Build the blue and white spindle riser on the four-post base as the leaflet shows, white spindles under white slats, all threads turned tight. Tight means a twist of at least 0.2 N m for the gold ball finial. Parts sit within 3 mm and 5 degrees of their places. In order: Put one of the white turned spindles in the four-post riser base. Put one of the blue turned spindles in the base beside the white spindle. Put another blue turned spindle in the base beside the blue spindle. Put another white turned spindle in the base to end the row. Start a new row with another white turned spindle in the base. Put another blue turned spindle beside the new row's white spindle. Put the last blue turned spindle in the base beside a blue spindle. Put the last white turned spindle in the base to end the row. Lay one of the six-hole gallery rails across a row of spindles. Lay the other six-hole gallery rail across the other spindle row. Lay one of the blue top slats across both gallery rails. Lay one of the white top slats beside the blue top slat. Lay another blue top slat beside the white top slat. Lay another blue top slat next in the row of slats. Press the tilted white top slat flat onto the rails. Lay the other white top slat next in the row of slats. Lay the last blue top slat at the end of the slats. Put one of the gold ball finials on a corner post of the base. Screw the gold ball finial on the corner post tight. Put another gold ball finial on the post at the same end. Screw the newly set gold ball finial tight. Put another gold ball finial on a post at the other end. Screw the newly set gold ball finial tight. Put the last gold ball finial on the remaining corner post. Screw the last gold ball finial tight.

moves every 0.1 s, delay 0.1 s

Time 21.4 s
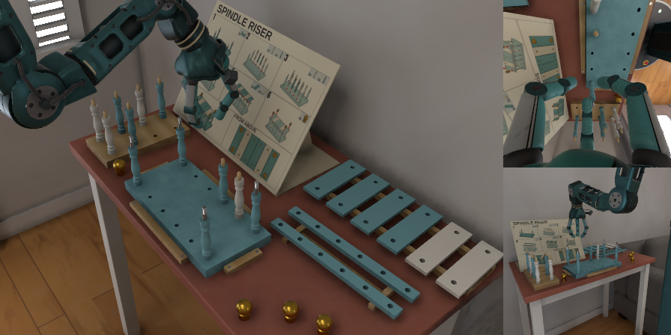C539 R478647478501600500402501481037t500473652i523513652m477513652e421605426

R476504548501486500500
R475504548501486500500
R475504548500486501500
R476504548500486501500
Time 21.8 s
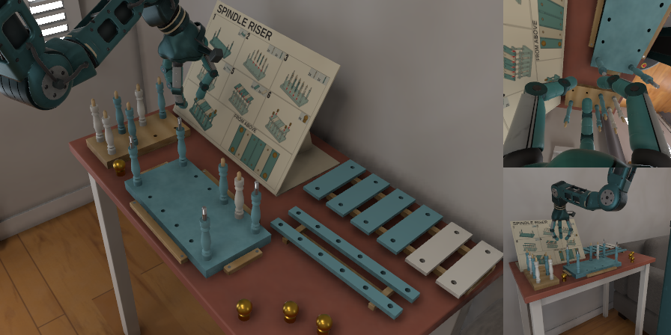C539 R467649498501600500408501462038t500473652i523513652m476514652e421602436

R476504548501487500500
R475504547501487500500
R476506546501487501500
R478508542501488501500
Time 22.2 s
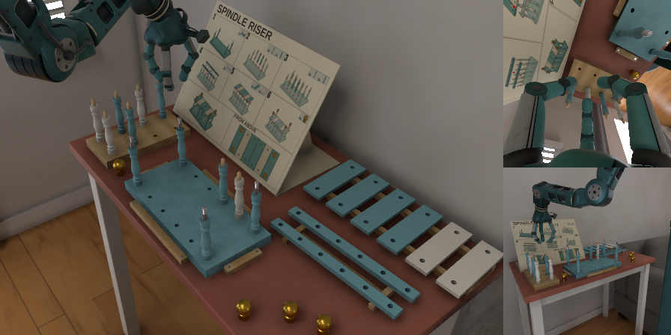C539 R457650519500600499417500444038t500473652i523513652m476514652e421596449

R483509534501490500500
R487510525501493500500
R492510514501496500500
R497508506501498500500
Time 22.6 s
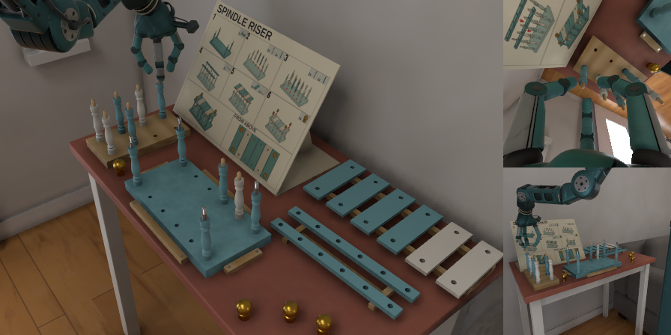C539 R449655533500600500425500433038t500473652i523513652m476514652e420591457

R500505502
hold
R500500500500500500500
hold
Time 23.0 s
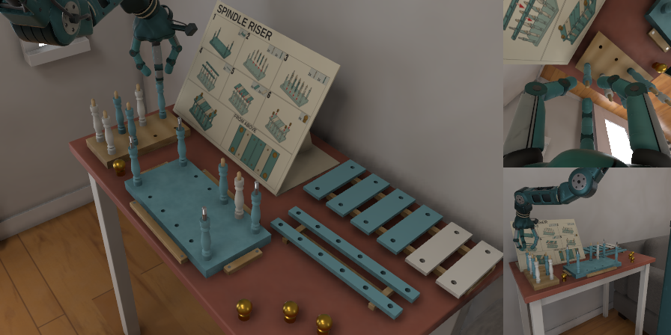C539 R449657533500600500426500433038t500473652i523513652m476514652e420591458

R500500500t500502500i498499500m502499500
R500504499t500504500i496498500m504498500
R500508499
R500513500t500504500i496498500m504498500
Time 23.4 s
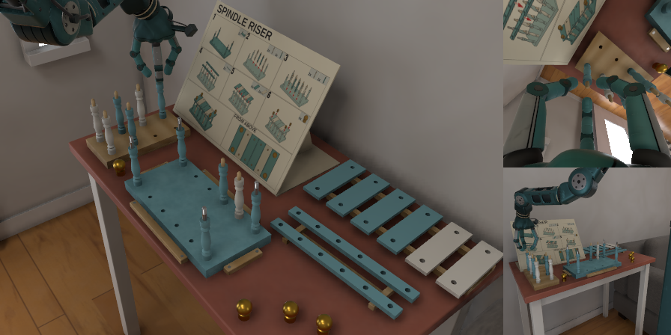C539 R449658533500600500426500433033t500475652i521512652m478512652e420591458

R500516500t500504500i496498500m504498500
R500514500t500504500i496498500m504498500
R501509500t500504500i496498500m504498500
R501504500500499500500t500504500i496498500m504498500
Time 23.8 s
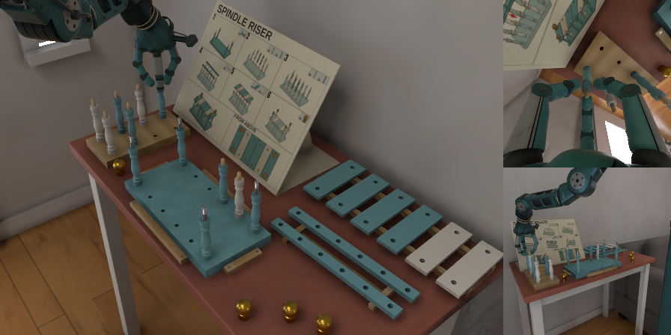C539 R449664533500600500426500432022t500481652i516509652m483510652e420590459

R500502500t500504500i496498500m504498500
Rt500504500i496498500m504498500
Rt500504500i496498500m504498500
Rt500502499i497498498m503498498
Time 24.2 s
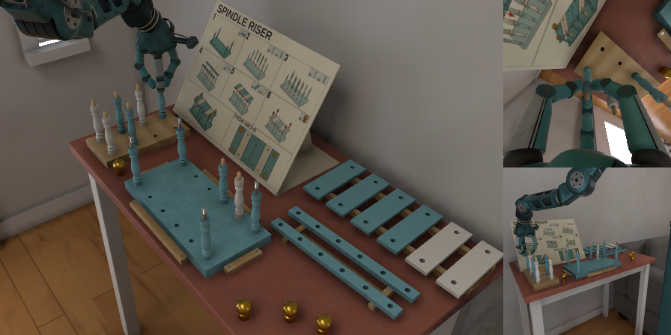C539 R449664534500600500427500432015t500484653i514508653m486508653e421589460

R500499499t500504497i493496495m507496495
R500495499t500508495i489494493m511494493
R500489500
R502481498500501500500t500507497
R505475495500502500500
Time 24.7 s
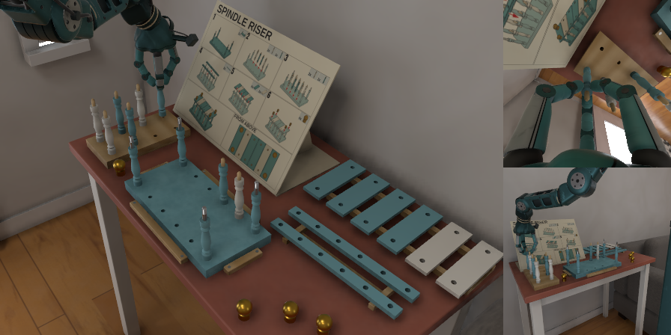C539 R449661533500600500427500432013t500485651i513507652m487507652e420591458

R511475488500504500500
R518479481500506500500
R526487473499509500500
R532495467499511500500
